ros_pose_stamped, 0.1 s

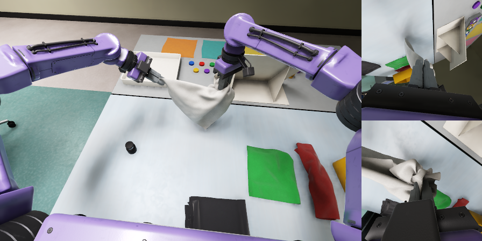R 602 -110 255, 0 -1 -100, 64 -77 0, 8. L 609 133 258, 13 -73 -67, 81 -31 50, 6. Base. Head 6 54. Camera 123 7 684, 58 6 -81, 10 -100 0
right_pose: {position: {x: 0.6025, y: -0.1099, z: 0.2546}, orientation: {x: 0.941, y: 0.339, z: -0.001, w: 0.003}}
right_gripper: {position: 0.0081}
left_pose: {position: {x: 0.6094, y: 0.1333, z: 0.2583}, orientation: {x: 0.798, y: 0.444, z: -0.134, w: 0.385}}
left_gripper: {position: 0.0062}
base: {forward: 0.0000, left: 0.0000, turn_left: 0.000}
head: {pan: 0.100, tilt: 0.950}

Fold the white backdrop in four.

right_pose: {position: {x: 0.5836, y: -0.1107, z: 0.2344}, orientation: {x: 0.944, y: 0.331, z: -0.001, w: 0.003}}
right_gripper: {position: 0.0047}
left_pose: {position: {x: 0.5925, y: 0.1337, z: 0.2411}, orientation: {x: 0.806, y: 0.429, z: -0.128, w: 0.388}}
left_gripper: {position: 0.0000}
base: {forward: 0.0000, left: 0.0000, turn_left: 0.001}
